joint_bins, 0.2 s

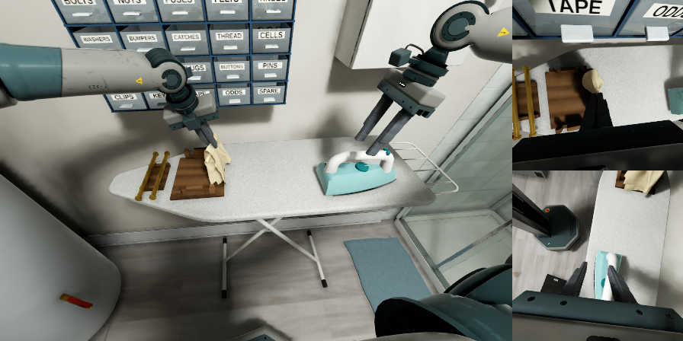R joints -15 106 24 116 -61 80 -48, 453 -431 1097, 5 26 -96, 98 -19 0, 50. L joints 107 16 -106 91 -81 61 65, 667 -51 1027, 21 -27 -94, -19 -95 23, 2. Torso joints 695. Base. Camera 133 -28 1423, 68 -21 -71, -30 -95 0

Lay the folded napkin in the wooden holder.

128 127 128 128 128 128 128 100 116 147 131 134 127 113 117 0 128 128 128 128
